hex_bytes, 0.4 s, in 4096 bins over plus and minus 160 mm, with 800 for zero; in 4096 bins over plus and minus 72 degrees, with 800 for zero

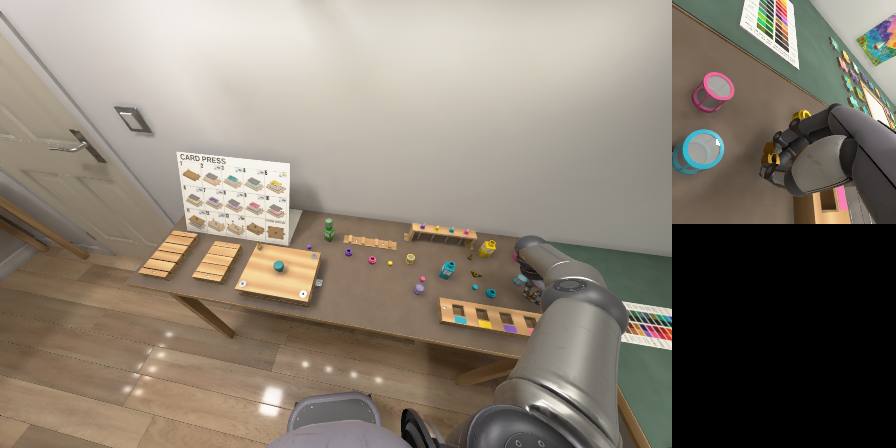R 595 664 285, 0 100 0, 74 0 -67, 6, tips 13 29 104, 20 48 105, 5 46 105, -8 34 48. Base. Head -5 49. Camera 1493, 0 75 66, 100 0 0

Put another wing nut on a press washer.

5324E86A47FD7FE791FFF800800800800800800800800800800800800800800800800800
